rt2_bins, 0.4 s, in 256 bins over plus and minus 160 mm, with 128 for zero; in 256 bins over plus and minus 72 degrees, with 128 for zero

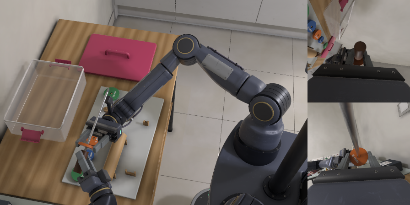R 577 112 226, 16 92 35, 98 -11 -16, 54. L 580 146 213, 71 -70 7, 25 35 90, 25. Base. Camera 202 624 1303, 17 -55 -81, -95 -31 0

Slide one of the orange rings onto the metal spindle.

0 128 133 126 128 128 128 152 127 125 130 128 128 128 255 128 128 128
